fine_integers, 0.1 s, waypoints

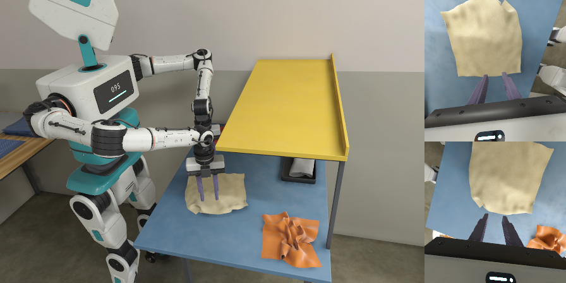R 502 -58 91, 1 1 -100, 91 40 1, 41. L 412 145 91, 1 1 -100, -91 -41 -1, 41. Base. Camera 887 -815 841, -36 77 -52, 92 37 -9
50239,-5809,9098,17129,26313,129,4076,41190,14543,9059,-26258,17062,-54,4087,0,0,0

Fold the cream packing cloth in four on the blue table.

49733,-5667,9094,17322,26201,137,3576,41480,14855,9053,-25919,17576,-56,3587,0,0,4
